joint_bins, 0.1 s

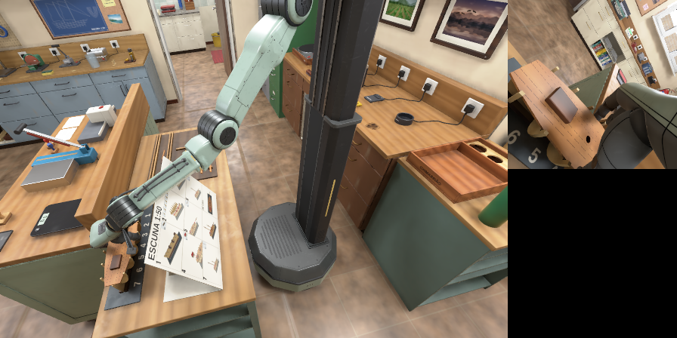R joints -26 41 39 -40 -59 36, 758 201 95, -2 -38 -93, 100 -5 0, 61, tips 20 1 149, 20 110 151, 8 54 76, -13 52 67. Torso joints 782. Base. Camera 373 736 796, -15 -72 -68, -96 27 -7

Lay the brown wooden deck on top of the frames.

128 128 128 128 128 128 102 128 128 128 128 128 128 128 128 128 128 128 128 128 128 128 128
